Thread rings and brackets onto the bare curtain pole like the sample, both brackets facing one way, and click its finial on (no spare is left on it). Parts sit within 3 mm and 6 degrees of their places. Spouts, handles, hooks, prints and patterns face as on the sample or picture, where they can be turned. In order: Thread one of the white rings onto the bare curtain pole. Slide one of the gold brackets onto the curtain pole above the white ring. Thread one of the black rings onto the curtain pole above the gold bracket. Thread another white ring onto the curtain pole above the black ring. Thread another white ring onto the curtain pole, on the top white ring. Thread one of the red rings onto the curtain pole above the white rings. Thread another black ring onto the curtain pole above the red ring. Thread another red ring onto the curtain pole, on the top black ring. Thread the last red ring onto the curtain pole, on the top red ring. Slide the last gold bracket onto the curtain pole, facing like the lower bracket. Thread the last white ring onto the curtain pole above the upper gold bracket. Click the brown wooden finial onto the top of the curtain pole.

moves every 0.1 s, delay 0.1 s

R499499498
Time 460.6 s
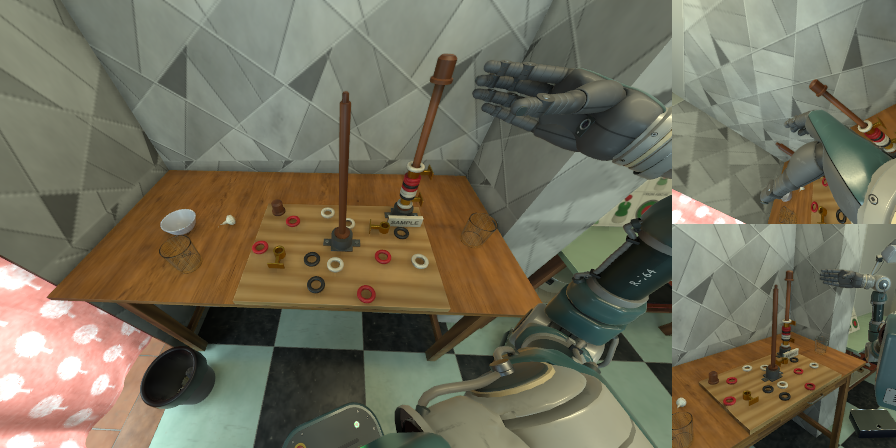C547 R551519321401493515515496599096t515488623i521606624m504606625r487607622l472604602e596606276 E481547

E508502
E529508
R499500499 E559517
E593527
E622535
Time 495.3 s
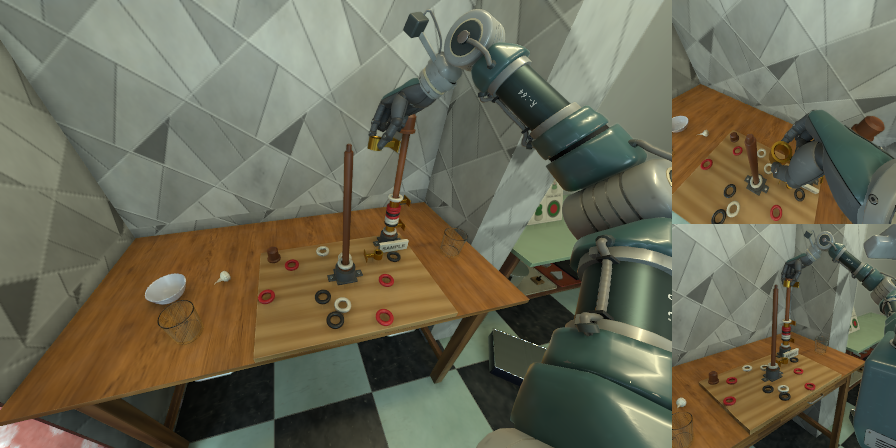C536 R523531379457589483464500593017t514524624i515567625m507545562r490543556l478541551e588534305 E475535

R486488499501496500500
R492495496501499500500
R497498497
R498499498500500500500
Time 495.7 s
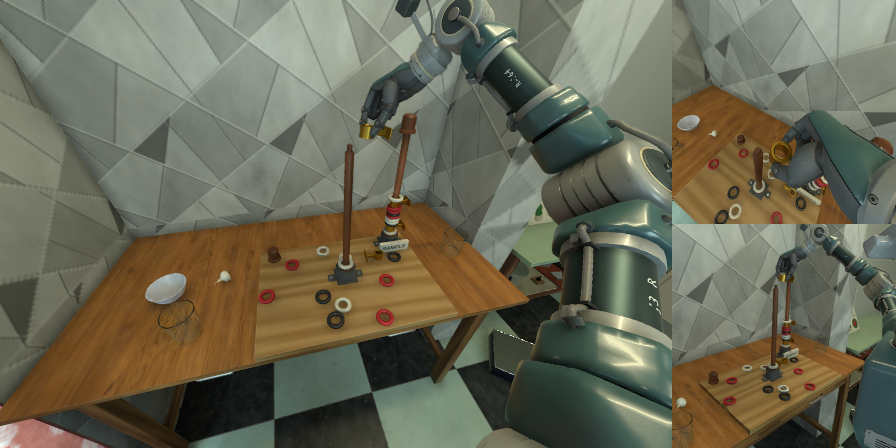C535 R520528379459589482460500592017t514524624i515567625m507545562r490543556l478541551e585532307 E475535

hold
hold
hold
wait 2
R493499496500503500500
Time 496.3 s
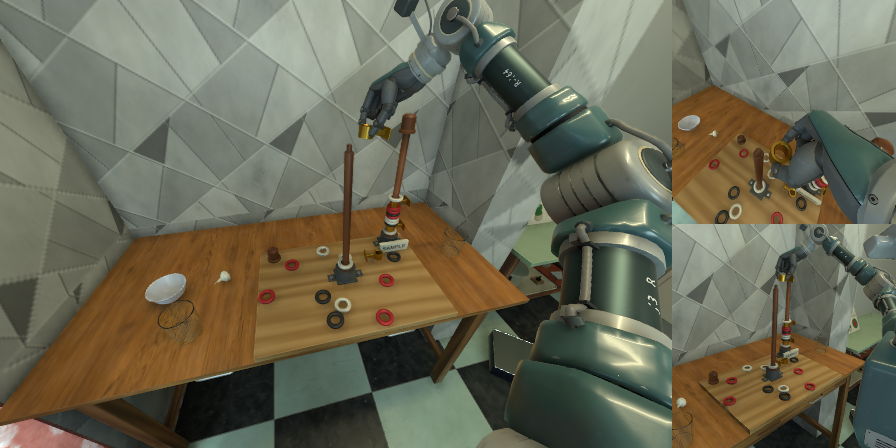C535 R519528379458589482460500592017t514524624i515567625m507545562r490543556l478541551e585531307 E475535

R487499493500507500500
R483499490501510500500
R482500489501510500500e504496496
R484506491500509500500
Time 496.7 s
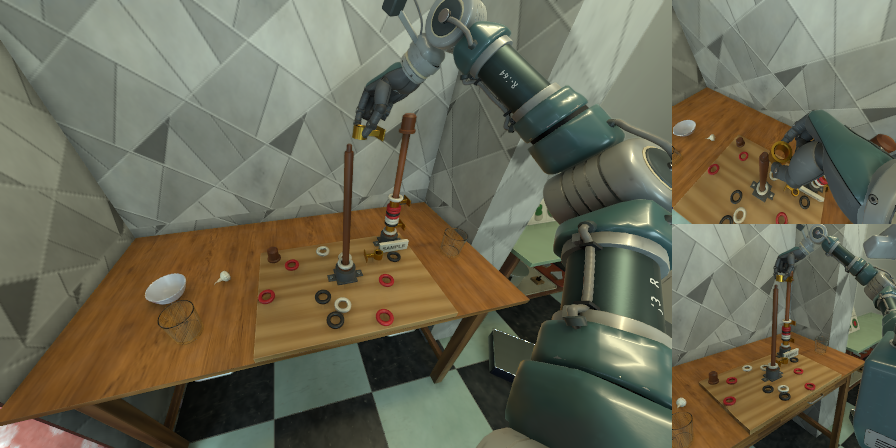C536 R514528377457589487470500595017t514524624i515567625m507545562r490543556l478541551e586531306 E475535

R488514493500507500500
R494520496
R498521498
R500520498
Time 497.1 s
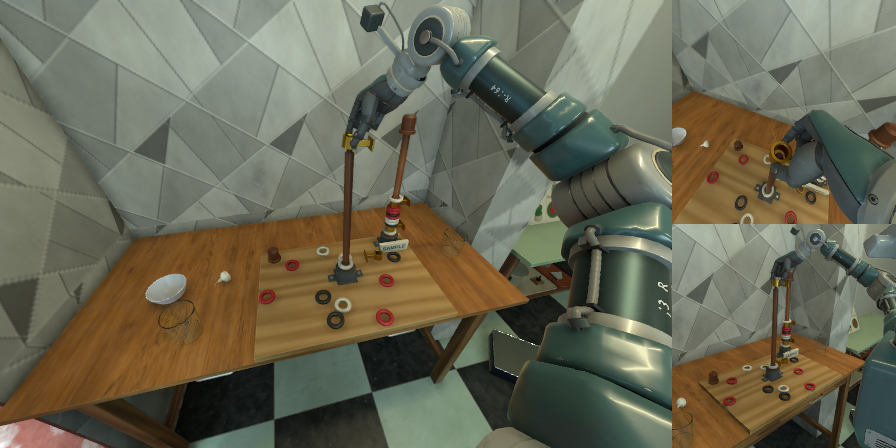C535 R510534375456589490477500597017t514524624i515567625m507545562r490543556l478541551e588532305 E475535

R499522498
R499530498
R500541498
R500550498
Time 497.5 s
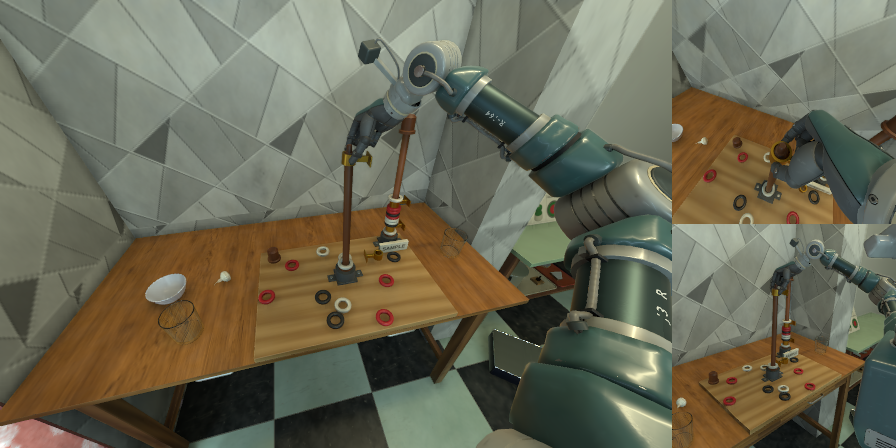C535 R510544375456589490477500597017t514524624i515567625m507545562r490543556l478541551e591537304 E475535

R500554499e512519494
R500556499e511516493
R500556498
R499557498
